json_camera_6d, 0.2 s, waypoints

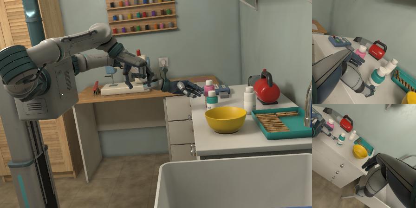R -60 -74 1140, 15 94 30, 99 -13 -9, 54, tips 15 13 122, 23 82 123, 6 82 123, -9 31 78, -19 32 71. L 188 -51 1416, 79 50 -37, -55 30 -78, 76, tips 15 -2 122, 21 -93 122, 4 -93 123, -12 -94 120, -28 -93 103. Camera 1317, -11 -96 -27
{"right": {"position": [-0.060, -0.074, 1.140], "rotation": [0.045, -0.306, 0.951, 0.988, -0.128, -0.088], "gripper": 0.054, "thumb": [0.015, 0.013, 0.122], "index": [0.023, 0.082, 0.123], "middle": [0.006, 0.082, 0.123], "ring": [-0.009, 0.031, 0.078], "little": [-0.019, 0.032, 0.071]}, "left": {"position": [0.188, -0.051, 1.416], "rotation": [0.278, -0.816, -0.507, -0.550, 0.298, -0.780], "gripper": 0.076, "thumb": [0.015, -0.002, 0.122], "index": [0.021, -0.093, 0.122], "middle": [0.004, -0.093, 0.123], "ring": [-0.012, -0.094, 0.120], "little": [-0.028, -0.093, 0.103]}}

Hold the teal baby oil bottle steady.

{"right": {"position": [-0.065, -0.072, 1.141], "rotation": [0.017, -0.281, 0.960, 0.993, -0.104, -0.048], "gripper": 0.055, "thumb": [0.015, 0.013, 0.122], "index": [0.023, 0.082, 0.123], "middle": [0.006, 0.082, 0.123], "ring": [-0.009, 0.031, 0.078], "little": [-0.018, 0.032, 0.071]}, "left": {"position": [0.191, -0.048, 1.415], "rotation": [0.278, -0.816, -0.507, -0.548, 0.298, -0.781], "gripper": 0.076, "thumb": [0.015, -0.002, 0.122], "index": [0.021, -0.093, 0.122], "middle": [0.004, -0.093, 0.123], "ring": [-0.013, -0.094, 0.120], "little": [-0.028, -0.093, 0.103]}}
